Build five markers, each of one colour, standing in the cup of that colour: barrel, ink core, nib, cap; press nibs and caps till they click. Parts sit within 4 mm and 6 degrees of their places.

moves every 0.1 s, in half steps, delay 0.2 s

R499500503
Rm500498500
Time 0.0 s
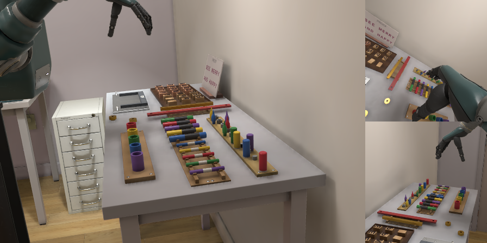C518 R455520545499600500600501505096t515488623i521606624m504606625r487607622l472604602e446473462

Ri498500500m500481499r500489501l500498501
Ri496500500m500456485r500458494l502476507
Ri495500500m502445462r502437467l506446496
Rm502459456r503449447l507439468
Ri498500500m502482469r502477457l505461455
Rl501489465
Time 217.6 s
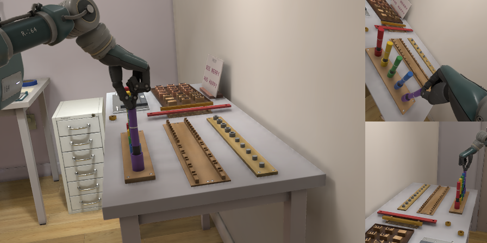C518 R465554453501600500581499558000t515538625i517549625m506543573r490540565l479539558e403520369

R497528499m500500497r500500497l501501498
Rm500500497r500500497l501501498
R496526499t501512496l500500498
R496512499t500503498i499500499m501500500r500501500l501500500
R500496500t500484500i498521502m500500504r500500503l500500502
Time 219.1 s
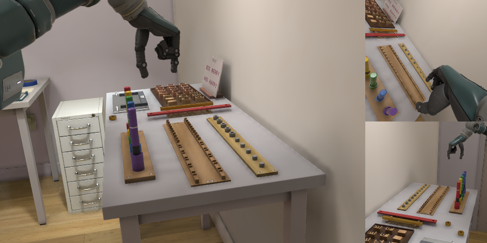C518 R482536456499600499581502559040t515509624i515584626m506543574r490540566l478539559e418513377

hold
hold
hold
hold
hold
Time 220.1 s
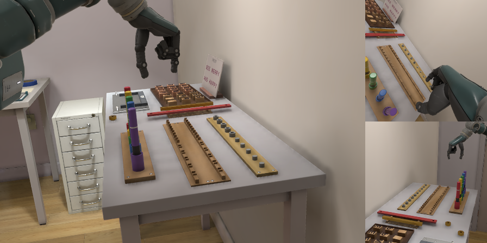C518 R482536456499600499581501558040t515509624i515584626m506543574r490540566l478539559e418513377

done
